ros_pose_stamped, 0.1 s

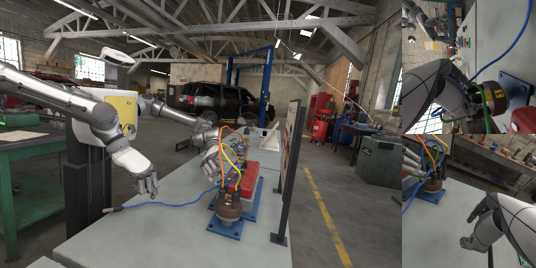R 535 -342 168, 1 23 -97, 99 -16 -3, 22, tips 14 24 134, 17 78 135, 7 47 80, -11 43 71. L 707 -114 154, 72 -32 -62, 38 92 -4, 24, tips 14 -24 134, 16 -81 136, 6 -47 80, -11 -43 71. Base. Camera 871 -805 461, -35 92 -18, 93 36 8
right_pose: {position: {x: 0.5350, y: -0.3416, z: 0.1683}, orientation: {x: -0.756, y: -0.644, z: -0.079, w: 0.087}}
right_gripper: {position: 0.0221}
right_thumb: {thumb_x: 0.0142, thumb_y: 0.0240, thumb_z: 0.1337}
right_index: {index_x: 0.0167, index_y: 0.0777, index_z: 0.1353}
right_middle: {middle_x: 0.0065, middle_y: 0.0470, middle_z: 0.0797}
right_ring: {ring_x: -0.0107, ring_y: 0.0433, ring_z: 0.0712}
left_pose: {position: {x: 0.7068, y: -0.1136, z: 0.1535}, orientation: {x: 0.167, y: 0.885, z: -0.101, w: 0.423}}
left_gripper: {position: 0.0243}
left_thumb: {thumb_x: 0.0142, thumb_y: -0.0237, thumb_z: 0.1340}
left_index: {index_x: 0.0164, index_y: -0.0813, index_z: 0.1363}
left_middle: {middle_x: 0.0063, middle_y: -0.0471, middle_z: 0.0799}
left_ring: {ring_x: -0.0107, ring_y: -0.0435, ring_z: 0.0714}
base: {forward: 0.0000, left: 0.0000, turn_left: 0.000}

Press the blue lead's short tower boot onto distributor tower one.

right_pose: {position: {x: 0.5331, y: -0.3398, z: 0.1730}, orientation: {x: -0.754, y: -0.641, z: -0.087, w: 0.112}}
right_gripper: {position: 0.0225}
right_thumb: {thumb_x: 0.0146, thumb_y: 0.0240, thumb_z: 0.1338}
right_index: {index_x: 0.0166, index_y: 0.0773, index_z: 0.1353}
right_middle: {middle_x: 0.0063, middle_y: 0.0474, middle_z: 0.0793}
right_ring: {ring_x: -0.0107, ring_y: 0.0433, ring_z: 0.0713}
left_pose: {position: {x: 0.6714, y: -0.1073, z: 0.1799}, orientation: {x: 0.140, y: 0.905, z: -0.100, w: 0.388}}
left_gripper: {position: 0.0256}
left_thumb: {thumb_x: 0.0136, thumb_y: -0.0231, thumb_z: 0.1338}
left_index: {index_x: 0.0163, index_y: -0.0832, index_z: 0.1359}
left_middle: {middle_x: 0.0062, middle_y: -0.0472, middle_z: 0.0800}
left_ring: {ring_x: -0.0107, ring_y: -0.0435, ring_z: 0.0711}
base: {forward: 0.0000, left: -0.0001, turn_left: 0.000}
